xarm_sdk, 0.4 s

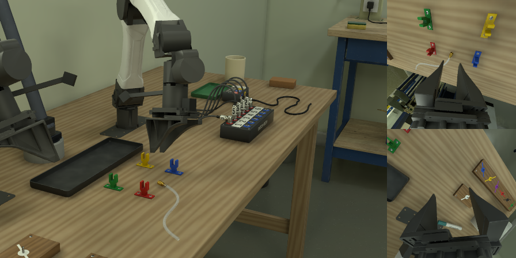R 251 -269 153, 41 5 -91, 75 -59 30, 75. L 318 19 80, 13 -31 -94, 16 95 -28, 34. Camera 871 -985 536, -40 85 -34, 90 43 3
right.set_servo_cartesian([251.2, -268.9, 152.5, 161.6, -16.0, 57.0])
right.set_gripper_position(850)
left.set_servo_cartesian([317.6, 18.8, 79.6, -163.2, 10.1, 173.3])
left.set_gripper_position(381)

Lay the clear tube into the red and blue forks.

right.set_servo_cartesian([251.1, -269.0, 152.6, 161.6, -16.0, 57.0])
left.set_servo_cartesian([364.2, -16.7, 65.9, -160.7, -4.7, 202.0])
